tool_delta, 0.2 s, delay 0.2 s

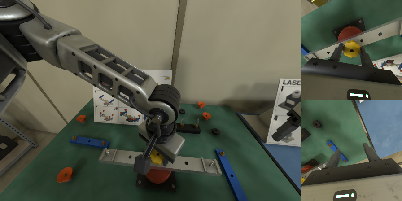R 435 282 165, 0 100 0, 92 0 -40, 70. L 23 330 148, 0 100 1, -76 0 64, 51. Base. Head 5 38. Camera 453, 0 61 79, 100 0 0

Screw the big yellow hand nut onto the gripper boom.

R500500500500500500500 L500500512500500500484 B500500500
